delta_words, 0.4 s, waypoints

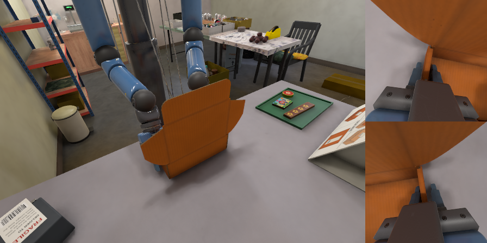R -111 467 368, 18 83 -53, -86 -12 -49, 26. L 97 466 485, 29 84 -47, -86 1 -51, 26. Base. Camera 495, -5 61 79, 100 9 0

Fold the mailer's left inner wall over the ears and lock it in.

R left 2 down 21 near 2 tipnear 2 tipleft 1 L right 4 down 7 tipnear 1 B500500500
